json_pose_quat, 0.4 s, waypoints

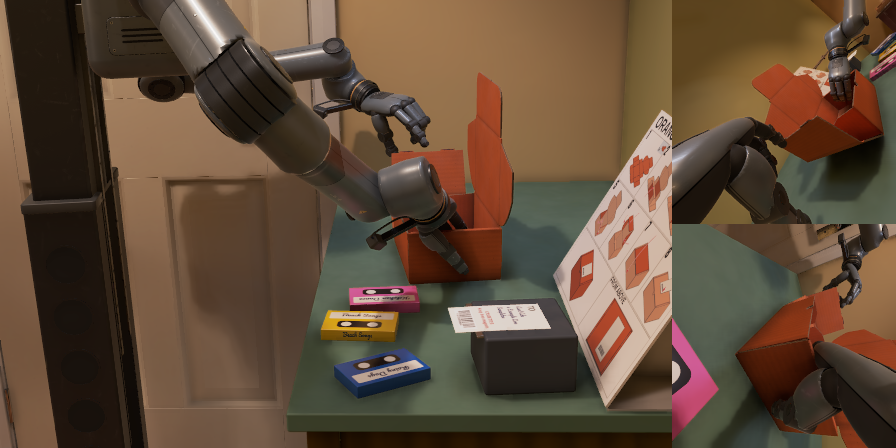R 495 -112 31, 55 7 -83, -3 100 7, 4, tips 17 37 123, 24 56 124, 6 57 124, -14 59 120. L 471 263 131, 46 -29 -84, -47 73 -50, 64, tips 17 3 123, 28 -100 124, 6 -54 106, -13 -42 93. Base. Camera 243 -1475 544, 4 95 -31, 100 -6 -4
{"right": {"position": [0.495, -0.112, 0.031], "rotation": [0.286, -0.002, 0.957, 0.038], "gripper": 0.004, "thumb": [0.017, 0.037, 0.123], "index": [0.024, 0.056, 0.124], "middle": [0.006, 0.057, 0.124], "ring": [-0.014, 0.059, 0.120]}, "left": {"position": [0.471, 0.263, 0.131], "rotation": [0.178, -0.298, 0.912, -0.218], "gripper": 0.064, "thumb": [0.017, 0.003, 0.123], "index": [0.028, -0.100, 0.124], "middle": [0.006, -0.054, 0.106], "ring": [-0.013, -0.042, 0.093]}, "base": [0.000, 0.000, 0.000]}

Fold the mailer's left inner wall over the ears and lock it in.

{"right": {"position": [0.494, -0.113, 0.023], "rotation": [0.282, -0.002, 0.959, 0.037], "gripper": 0.000, "thumb": [0.022, 0.060, 0.113], "index": [0.023, 0.043, 0.119], "middle": [0.006, 0.050, 0.121], "ring": [-0.014, 0.058, 0.120]}, "left": {"position": [0.472, 0.263, 0.130], "rotation": [0.178, -0.298, 0.912, -0.217], "gripper": 0.096, "thumb": [0.017, 0.012, 0.122], "index": [0.029, -0.106, 0.124], "middle": [0.006, -0.107, 0.124], "ring": [-0.018, -0.106, 0.121]}}
